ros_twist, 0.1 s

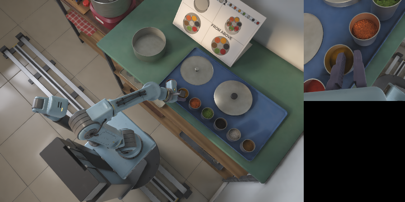R 404 -104 48, 56 -55 -62, -70 -71 0, 17. Base. Camera 54 -316 1166, 20 27 -94, 69 -73 -6

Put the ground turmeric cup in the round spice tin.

twist: {linear: {x: 0.000, y: 0.000, z: 0.000}, angular: {x: 0.00, y: 0.00, z: 0.00}}
gripper: {position: 0.000}
cmd_vel: {linear: {x: 0.000, y: 0.000}, angular: {z: 0.00}}
